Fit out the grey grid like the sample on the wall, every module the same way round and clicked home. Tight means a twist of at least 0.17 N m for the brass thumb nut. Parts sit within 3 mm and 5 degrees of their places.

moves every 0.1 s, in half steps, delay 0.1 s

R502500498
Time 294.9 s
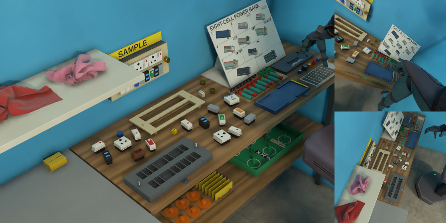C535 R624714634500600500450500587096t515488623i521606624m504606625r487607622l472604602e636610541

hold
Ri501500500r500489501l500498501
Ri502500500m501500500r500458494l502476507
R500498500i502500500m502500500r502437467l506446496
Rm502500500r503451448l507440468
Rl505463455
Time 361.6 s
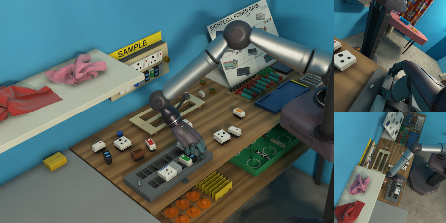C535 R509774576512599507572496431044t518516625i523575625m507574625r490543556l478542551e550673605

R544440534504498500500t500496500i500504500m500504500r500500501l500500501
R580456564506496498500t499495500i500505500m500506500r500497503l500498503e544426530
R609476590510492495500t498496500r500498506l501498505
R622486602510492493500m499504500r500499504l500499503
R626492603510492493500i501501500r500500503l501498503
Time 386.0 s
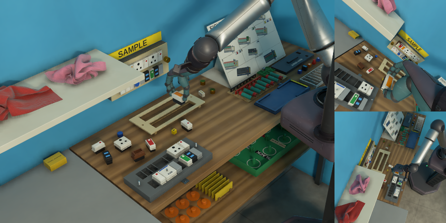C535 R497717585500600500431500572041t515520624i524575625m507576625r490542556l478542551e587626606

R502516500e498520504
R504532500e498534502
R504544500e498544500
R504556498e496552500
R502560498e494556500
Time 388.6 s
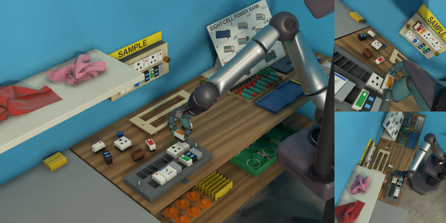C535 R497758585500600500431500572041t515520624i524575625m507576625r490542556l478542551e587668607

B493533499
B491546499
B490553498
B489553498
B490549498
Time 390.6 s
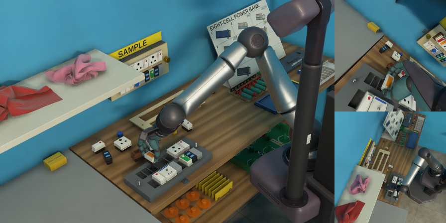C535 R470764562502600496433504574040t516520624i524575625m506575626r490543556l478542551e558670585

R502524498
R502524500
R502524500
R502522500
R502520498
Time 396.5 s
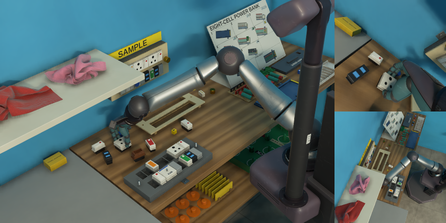C535 R440777601500600500432500574043t515517625i524576626m507575626r490540566l479539559e542693597

Rt501515497i499492498m499492498
Ri500493499r500500497l501500497
Ri500493499m500492499r500500497l500500498
Rl500500498
Rt500513498r500500497l500500498
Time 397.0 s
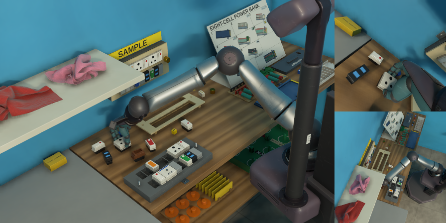C535 R440777601500600500432500574041t515520624i523575625m506575625r490540562l479539556e542693597

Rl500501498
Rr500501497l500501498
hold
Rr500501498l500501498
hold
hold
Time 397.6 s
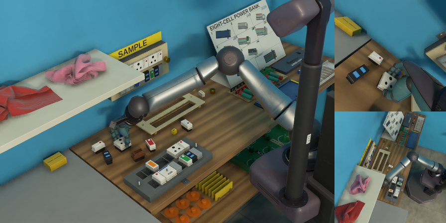C535 R440777601500600500432500574041t515519624i524575625m507575625r490541558l478541552e542693597

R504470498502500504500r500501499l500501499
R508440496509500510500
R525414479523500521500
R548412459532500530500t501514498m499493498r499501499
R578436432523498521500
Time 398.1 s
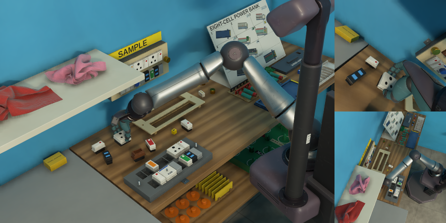C535 R442767599492599508433489573041t515519624i524575625m507575625r490542556l478542551e546687595

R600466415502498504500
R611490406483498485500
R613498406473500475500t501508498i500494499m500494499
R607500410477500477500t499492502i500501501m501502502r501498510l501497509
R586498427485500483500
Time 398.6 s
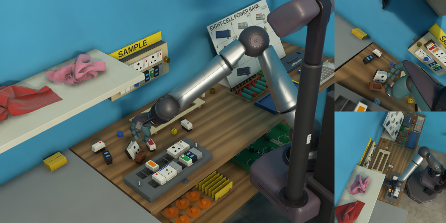C535 R464761580494600505432492573017t516534622i523567624m506566623r490542556l478542551e559670587

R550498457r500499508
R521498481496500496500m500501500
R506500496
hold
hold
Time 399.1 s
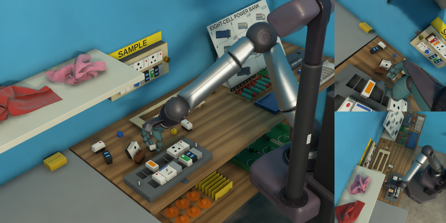C535 R472761573499600501432499573031t515524624i523570625m507570625r490540566l479539560e565666585

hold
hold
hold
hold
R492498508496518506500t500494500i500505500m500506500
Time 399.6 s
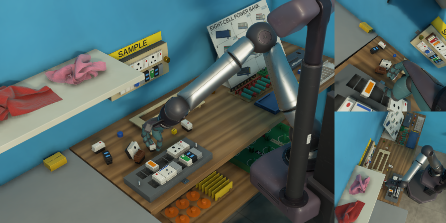C535 R472761573499600500432499573031t515524624i523570625m507570625r490540566l479539560e565666585

R481500519493540512500t500483500i500516500m500516500
R466502534489566521500
R454506543485584527500
R448506547488596533500
R448506545492600534500
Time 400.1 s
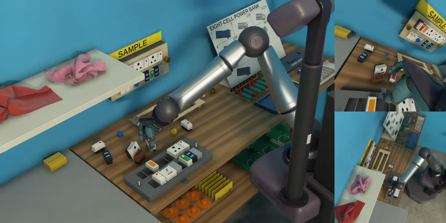C535 R465762579485599496467499595063t515508624i523585625m507585625r490540566l479539560e559669584

R452506541498594532500
R458510534502584530500
R469520526503562522500
R481526515505538514500
R492522508502518506500
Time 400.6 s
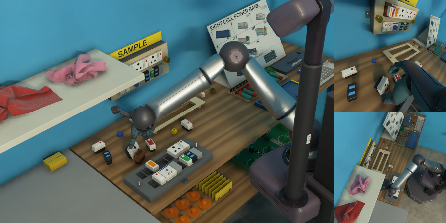C535 R454765587466593510530500596064t515507624i523586625m507586625r490540566l479539560e543679580

R498510502
R502502500500502502500
hold
hold
R502508498
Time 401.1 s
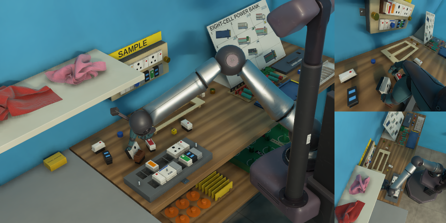C535 R453767588464593513535500594064t515507624i523586625m507586625r490540566l479539560e540682579

R504522498
R504534498500500498500
R502536500
R502534500
R502530500t500501500i500499500
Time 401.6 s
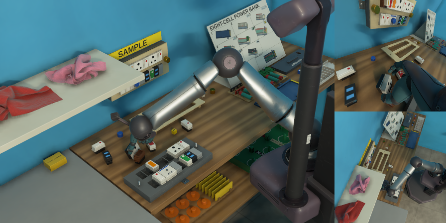C535 R453773588465593513535500594064t515507624i523586625m507586625r490540566l479539560e538684579

R502520498t501506500i500497500m500497500r500500499l500500499
R502512498t500501500i501500500m499500500r500500501l501500500
Rt500506500i500497500m500497500r500500499l500500499
Rt500499500i501500500m500499500r500500501l501500500
Rt500499500i500499500m500499500
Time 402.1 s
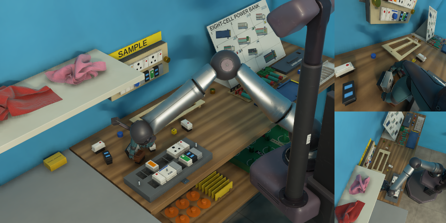C535 R453777588465593513534500594057t515512624i524583625m506584625r490540565l479539559e536686579

Rt500504500i500490500m500490500l500500501
Ri500493500m500493500
Rt500506500i500498500m500499500r500500499l500500499
Rt501511499i499498500m500498499r500500497l500500497
Rt501515498i499494499m500495498l501500497
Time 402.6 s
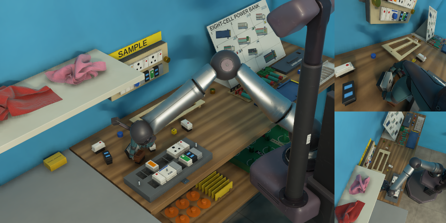C535 R453777588465593513534500594049t515514625i524578625m506578625r490540566l479539560e536686579

Rm500493498r500500497l501500497
Rt501513498i499491499m500491498r500500497
Rt501514498r500500497l501500498
Rr500500497l500500498
Ri500492499m500493499l500500498
Rr500501497l500500498
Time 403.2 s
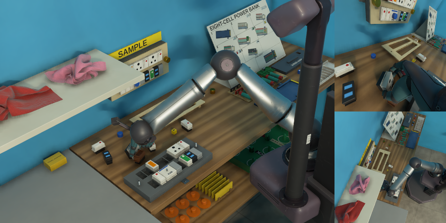C535 R453777588465593513534500594046t515516624i523577625m506577625r490540560l479539554e536686579

hold
R502484500r500501498l500501498
R504456500
R510430503500494494500
R523414509501482484500r500501499l500501499
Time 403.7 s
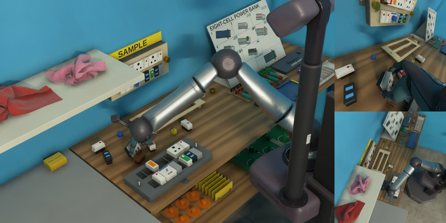C535 R453773588465593513534500594046t515516624i524577625m507577625r490541557l478540552e537685579

R529424512502464466500
R529448514507446444500
R513476513510430429500r499501499l500501500
R493494518516422423500
R471506528520418423500
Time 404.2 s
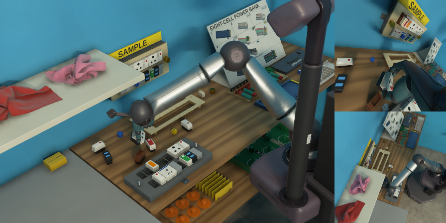C535 R459761591496599510497490599046t515516624i524577625m507577625r490542556l478542551e544679581

R454514537526416424500
R444526539524424431500
R446540537519438437500
R459552528511458451500
R477558517502480470500
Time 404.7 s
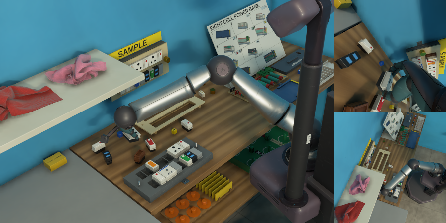C535 R449766599536586535440493580046t515516624i524577625m507577625r490543556l478542551e533691580

R492550506497494486500
R500536502
R502524498
R502516498
R502510498
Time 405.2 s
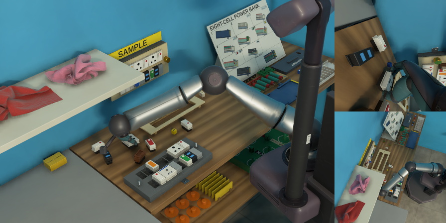C535 R447775601543583536435500576046t515516624i524577625m507577625r490543556l478542551e527700579

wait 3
R504498500t500511498i499494499m499495499
R504498500500502500500t500504500i500498500m500498500
Rt500499500i500501500m500501500
Rt500497500i500503500m500503500
Rt500496500i500505500m500505500
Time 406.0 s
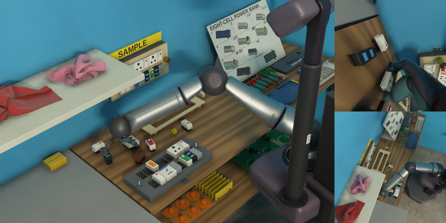C535 R448777601543583536436500577048t515514625i524578626m507578625r490543556l478542551e527701580

Rt500492500i500508500m500508500r500498504l501498503
Rt500494500i500506500m500506500r500499504l500499503
Rt500497500r500498507l501498505
Rl500499503
Rr500499505
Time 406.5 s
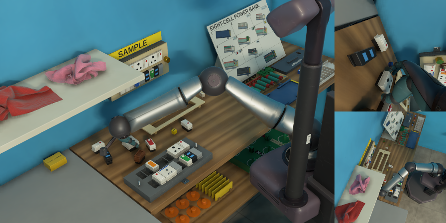C535 R448777601543583536436500577064t515507625i524586626m507586625r490541561l478540554e527701579

Rr500500502l500500502
R502492498r500500502
R506470498500502502500l501500502
R516448493500508504500t500503500i500497500m500497500l501500502
R549448481498538506500t500504500i500498500m500498500
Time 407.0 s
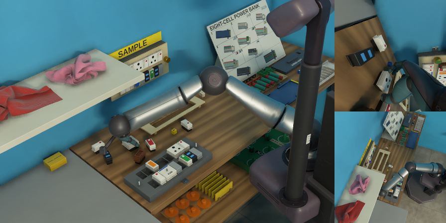C535 R448774601543583536436500577064t515507625i524586626m507586625r490540566l478539558e527701579

R586466467496572508500t500503500i500497500m500497500
R614482458497598510500t500504500i500498500m500497500
R628488453497608512500t500499500i499500500m500499500e512480503
R634490453499612512500t500499500i499500500e524464501
R636492451501612512500t500499500e534454506
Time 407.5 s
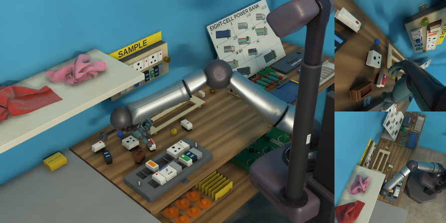C535 R468769592548588506491499600057t515511625i523583626m507582625r490540566l479539559e530695579

R632492453503614512500e543452516
R628492455505614512500i501500500
R620492460507614510500
R610492464508614508500
R595492471508614506500e566458535
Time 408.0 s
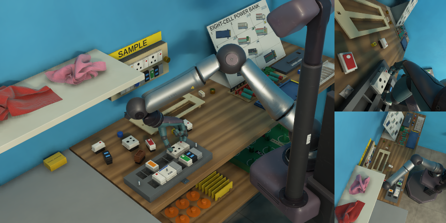C535 R495768581528592474569499572058t515511625i524583626m507583625r490540566l479539559e541683583

R577492482510614505500
R544492498510612503500e561486559
R511490513512612501500e557524595
R475490525512614499500e549558622
R452490533512614497500e540574616
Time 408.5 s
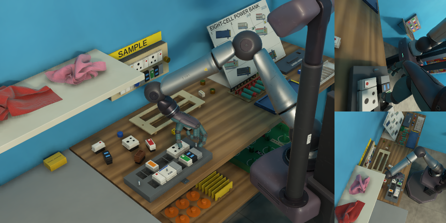C535 R505766579499596471600500495058t515511625i524583626m507583625r490540566l479539559e555677594

R434490534512612495500e529578597
R424492532510612493500e520572575
R416492531510612491500e511562555
R412494531507612490500e506554542
R406494531507612490500e502558538
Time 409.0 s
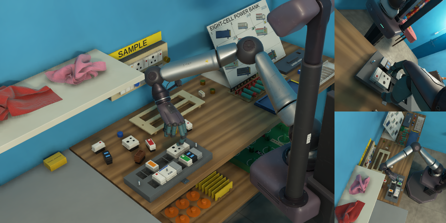C535 R488764587485598488562500421058t515511625i524583626m507583625r490540566l479539559e561693614

R402496531505612488500e500562534
R400494531501612488500e494566532
R398496534499612488500e489562525
R398498534497612488500e487560519
R400500533497610488500e478542505
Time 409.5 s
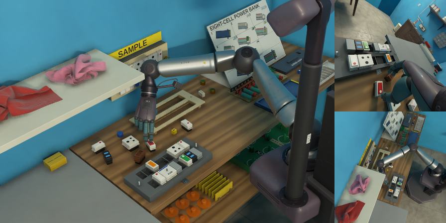C535 R466764595492600501481499402058t515511625i524583626m507583625r490540566l479539559e560706621

R407502529495602490500e478518493
R419506524496588494500e477496485
R445522515498558498500e481496487
R470534510500532500500
R490532503
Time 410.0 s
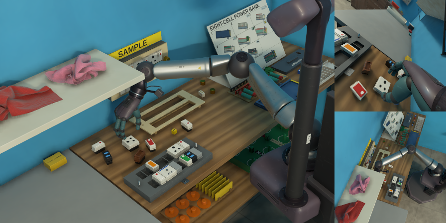C535 R448766600500600500425500434058t515511625i524583626m507583625r490540566l479539559e555710620

hold
hold
R504500500500500500500
hold
hold
R504506500
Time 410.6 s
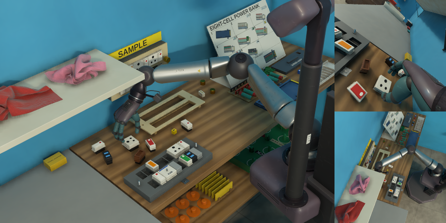C535 R448770601500600500423500436058t515511625i524583626m507583625r490540566l479539559e555712620

R504514500
R504524500
R504528500
R502528500
R502522500
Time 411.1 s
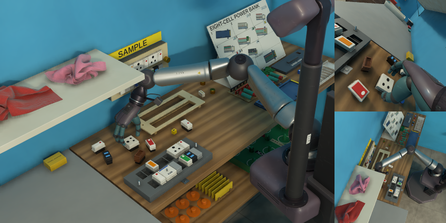C535 R448774601500600500423500436058t515511625i524583626m507583625r490540566l479539559e555713621

R502514498t500505500i499498500m500497500
R502508498t500504500i500495500m500495500
R502504500t500511500i500488500m500488500
R502502500t500501500i500499500m500499500
Rt500507499i500498499m500497499r500500499l500500499
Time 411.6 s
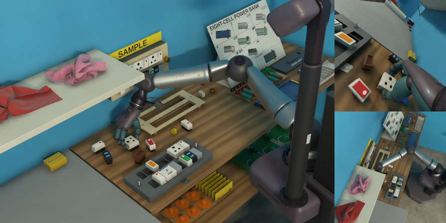C535 R448777601500600500423500436043t515517625i524575626m507575626r490540566l479539559e555715621

Rt501512498i499496499m500496498r500500497l500500497
Rt501515497i499493499m500492498l501500497
Rr500500497
Ri500493499m499492498r500500497l501501498
R502494500l500500498
R502470500t500513498r500500497l500500498
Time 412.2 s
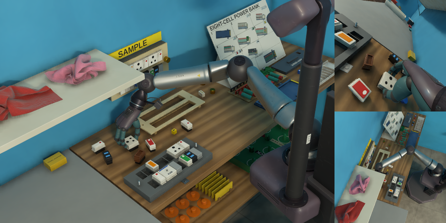C535 R448778601500600500423500436041t515520624i523576625m507575625r490540562l479540556e555715622

R508442498500496500500r500501497l500500498
R535422488498476502500
R571420478498452502500r500501498l500501498
R610442468498426502500
R636464461498408500500
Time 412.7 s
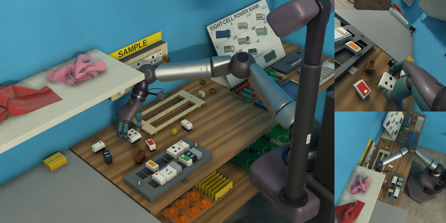C535 R451768600499600499428499430041t515520624i524575625m506575625r490540558l478540553e558711622

R650484456498396500500r500501499l500501499
R654492454498390498500
R656496452500388498500
R653496448500388498500r500501499
R647496444500386498500
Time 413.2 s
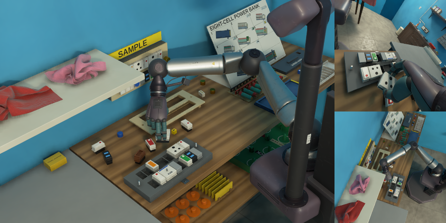C535 R484762590499600499500499400041t515520624i524575625m506575625r490542557l478542551e568712628

R635496443500384498500e502504502
R615496436500384498500e478506493
R588494431500384498500e457496480
R544492432502384498500e431454450
R503492438502384500500e415412416
